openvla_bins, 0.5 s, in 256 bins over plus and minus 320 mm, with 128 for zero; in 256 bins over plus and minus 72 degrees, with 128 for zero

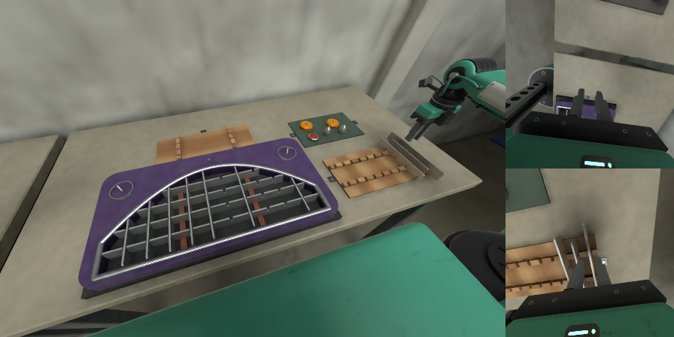R 552 -109 638, -1 64 77, 96 -21 19, 22. L -566 54 265, 0 64 77, -29 -74 61, 22. Base. Head -17 50. Camera 1345, 0 -64 -77

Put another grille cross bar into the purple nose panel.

128 134 135 129 128 127 51 128 128 128 128 128 128 50 128 128 128 128 128
